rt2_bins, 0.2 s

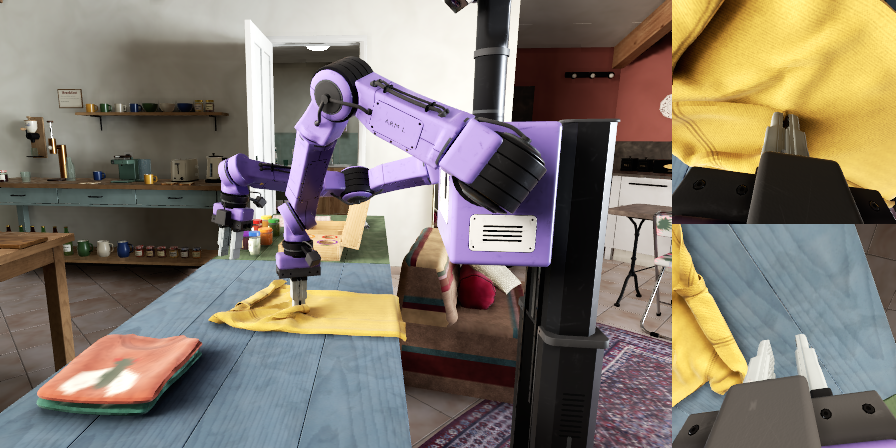R 662 -115 911, 14 2 -99, 94 -33 12, 27. L 456 -17 821, 0 0 -100, -91 -42 0, 4. Base. Camera 223 940 1197, 15 -97 -19, -99 -15 0

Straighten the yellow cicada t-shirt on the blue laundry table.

0 128 128 128 128 128 128 182 131 134 142 128 128 144 243 128 128 128
